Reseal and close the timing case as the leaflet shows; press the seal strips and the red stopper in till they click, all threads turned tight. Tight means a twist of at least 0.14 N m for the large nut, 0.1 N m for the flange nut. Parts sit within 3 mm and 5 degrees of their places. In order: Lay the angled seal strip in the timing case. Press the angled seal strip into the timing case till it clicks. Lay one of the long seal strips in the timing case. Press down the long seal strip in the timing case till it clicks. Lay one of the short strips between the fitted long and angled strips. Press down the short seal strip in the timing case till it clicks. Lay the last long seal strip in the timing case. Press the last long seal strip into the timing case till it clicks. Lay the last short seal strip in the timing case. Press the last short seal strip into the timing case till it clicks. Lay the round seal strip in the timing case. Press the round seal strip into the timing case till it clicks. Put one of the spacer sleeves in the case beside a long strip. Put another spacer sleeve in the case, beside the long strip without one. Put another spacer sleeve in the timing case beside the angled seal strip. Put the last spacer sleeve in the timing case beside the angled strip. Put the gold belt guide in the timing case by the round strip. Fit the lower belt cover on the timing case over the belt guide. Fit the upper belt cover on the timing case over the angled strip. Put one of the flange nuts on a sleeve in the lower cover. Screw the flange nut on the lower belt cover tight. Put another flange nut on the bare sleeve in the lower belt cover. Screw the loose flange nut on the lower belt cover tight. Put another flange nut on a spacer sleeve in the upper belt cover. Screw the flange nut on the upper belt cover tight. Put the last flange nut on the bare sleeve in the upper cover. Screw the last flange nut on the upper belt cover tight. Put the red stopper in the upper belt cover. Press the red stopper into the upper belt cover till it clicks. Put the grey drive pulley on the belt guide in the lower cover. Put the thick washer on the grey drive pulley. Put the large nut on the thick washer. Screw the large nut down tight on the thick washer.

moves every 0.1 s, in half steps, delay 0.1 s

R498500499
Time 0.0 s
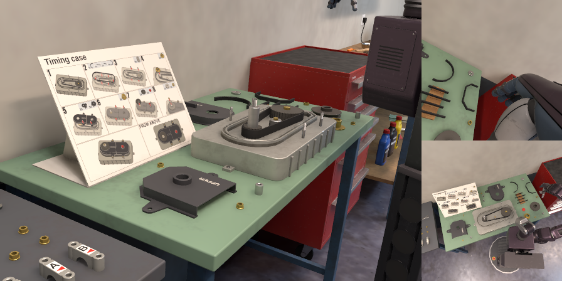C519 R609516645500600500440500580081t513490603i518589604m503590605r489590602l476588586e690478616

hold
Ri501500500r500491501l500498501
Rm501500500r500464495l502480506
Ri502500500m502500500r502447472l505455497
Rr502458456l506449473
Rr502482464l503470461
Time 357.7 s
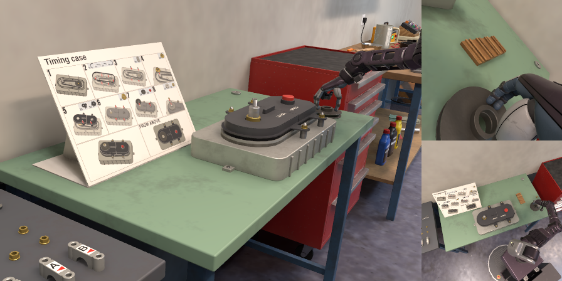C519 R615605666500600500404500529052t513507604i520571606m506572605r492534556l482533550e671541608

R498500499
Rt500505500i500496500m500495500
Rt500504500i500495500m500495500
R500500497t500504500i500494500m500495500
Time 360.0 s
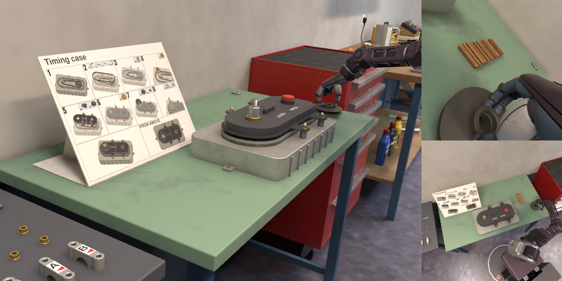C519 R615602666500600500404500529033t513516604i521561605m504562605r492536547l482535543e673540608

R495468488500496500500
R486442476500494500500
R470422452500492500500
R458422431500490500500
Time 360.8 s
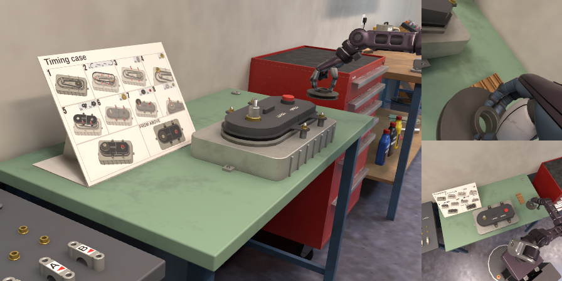C519 R604584649501600500402501519033t513516604i521561605m504562605r492536547l482535543e681533608

R437452403499488502500
R437454403499488502500
R437456403500488500500
R439458402500488500500
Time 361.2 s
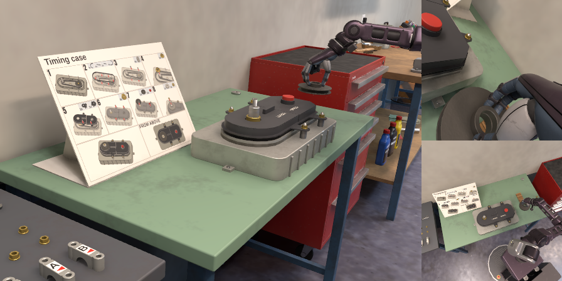C519 R592576631500600500401500512033t513516604i521561605m504562605r492536547l482535543e679532610

R437460401500488500500
R435462399499488502500
R434464401499488502500
R436466402499490502500
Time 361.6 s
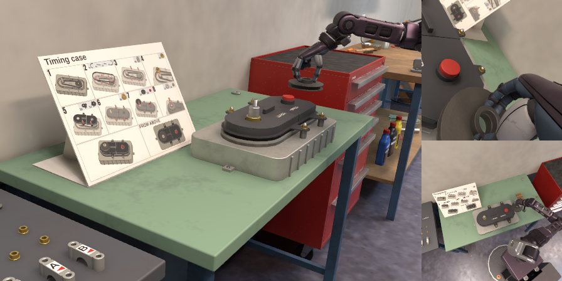C519 R580569613501600500400501504033t513516604i521561605m504562605r492536547l482535543e671531614

R435466399500488500500e418524507
R435468399499488502500e410514508
R434468398499488502500e404504509
R435470399499488502500e398496506
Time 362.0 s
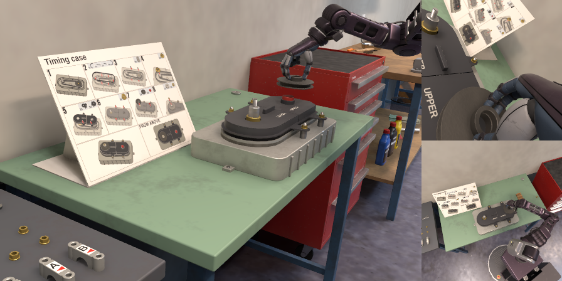C519 R568565595501600500400501497033t513516604i521561605m504562605r492536547l482535543e656535616

R437472398500488500500e393498497
R435474399500488500500e390494492
R435474399500488503500t503538485m501480492e391490484
R434476398500488503500e389482480
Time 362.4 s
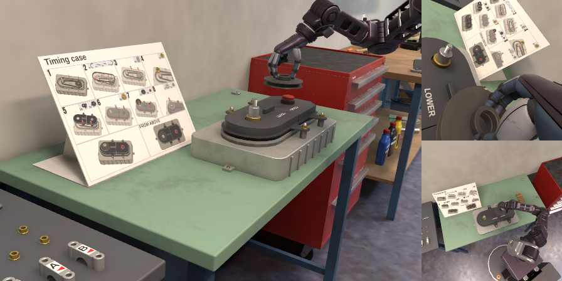C519 R556561576501600500401501489033t513516604i521561605m504562605r492536547l482535543e636535615

R435480397499488502500e391476474
R437484398500490500500e392468470
R437490401499490502500e399464465
R442498407500490503500e409460463
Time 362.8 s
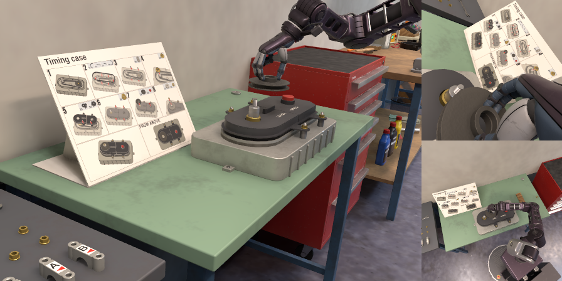C519 R544559558501600500402501482033t511516604i521560605m506562605r492536547l482535543e615531610

R455510426499490502500e432466469
R471516450e455476479
R488512474499496502500t506538484e478488489
Re493496496
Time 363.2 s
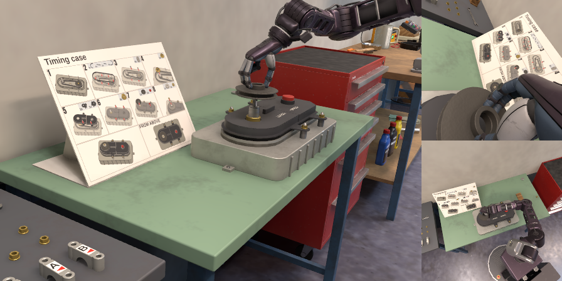C519 R535563545501600500403501477033t511516604i521560605m506562605r492536547l482535543e601526604

R501494496
hold
hold
R503496497
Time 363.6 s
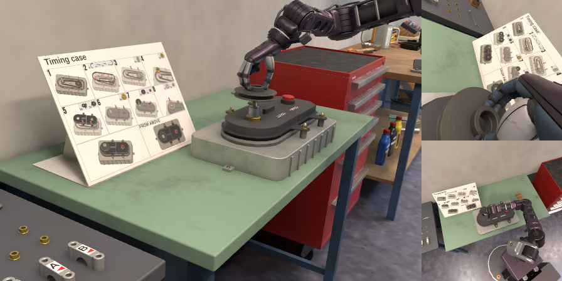C519 R535563545500600500403500477033t511516604i521560605m506562605r492536547l482535543e600525603

R504500495503500500500
R504504495
R504506495t507538484
R503506497
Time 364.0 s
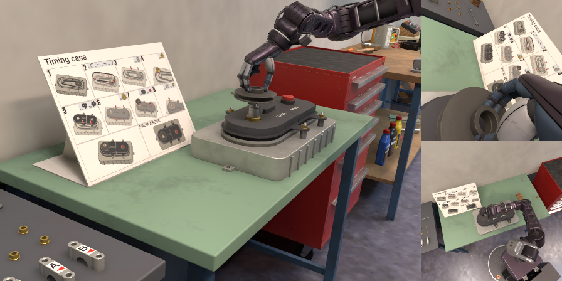C519 R535564544500600501403500477033t511516604i521560605m506562605r492536547l482535543e600526603

R503506497
R503504497
R503506497
R503506497
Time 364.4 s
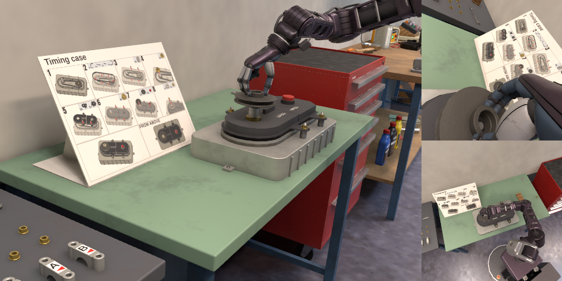C519 R535567544500600501403500476033t514515604i521560605m506562605r492536547l482535543e600527603

R503506497
R503506497
R503506497
R503506497
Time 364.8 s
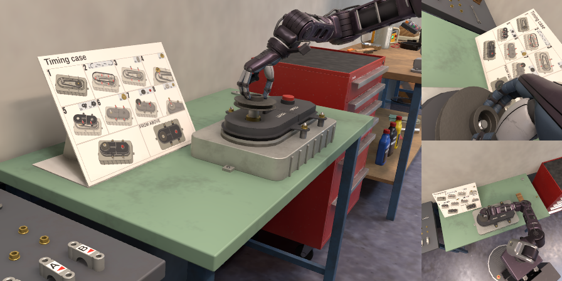C519 R535569544500600501403500477033t514515604i521560605m506562605r492536547l482535543e601528602

R503506497
R503506497
R501506496
R501506496
